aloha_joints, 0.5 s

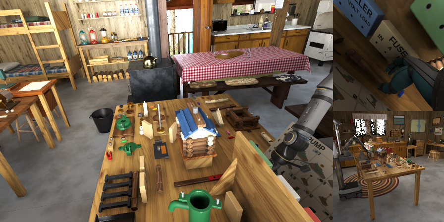R joints 19 35 28 114 -80 17 76, 506 42 878, -10 -1 -99, 99 0 -10, 36, tips 13 15 104, 18 64 105, 4 63 106. Torso joints 578. Base. Camera 940 516 1545, -7 -87 -49, -99 12 -6
[0.333, 0.609, 0.492, 1.986, -1.404, 0.291, 1.319, 0.44, 0.013, 0.015, 0.104, 0.018, 0.064, 0.105, 0.004, 0.063, 0.106, 0.578, 0.000, 0.000, 0.000]

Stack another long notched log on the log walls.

[0.223, 0.756, 0.382, 1.901, -1.680, 0.251, 1.596, 0.45, 0.013, 0.015, 0.104, 0.018, 0.064, 0.105, 0.004, 0.063, 0.106, 0.578, 0.000, 0.000, 0.000]
